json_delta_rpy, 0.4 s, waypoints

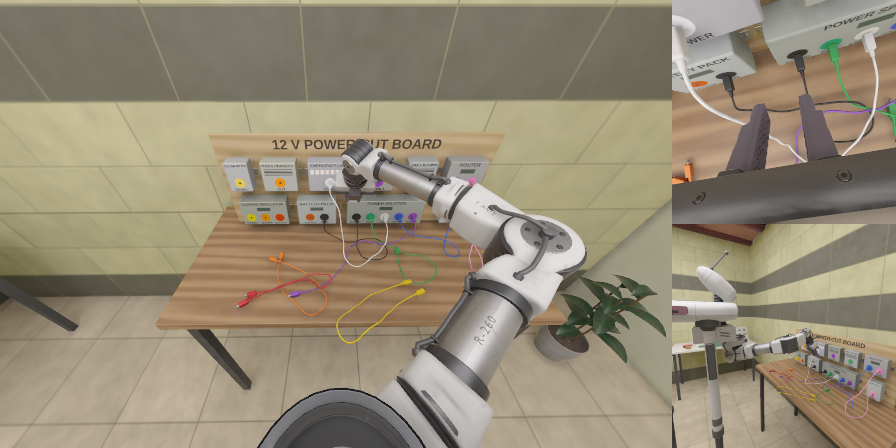R 874 -17 1025, 52 1 -85, 1 -100 -1, 27. Base. Camera 254 5 1438, 76 4 -65, 6 -100 0

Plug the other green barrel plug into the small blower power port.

{"arm": {"position": {"x": -26.5, "y": -112.5, "z": -93.1}, "rotation": {"roll": -0.1, "pitch": 1.0, "yaw": -1.0}}}
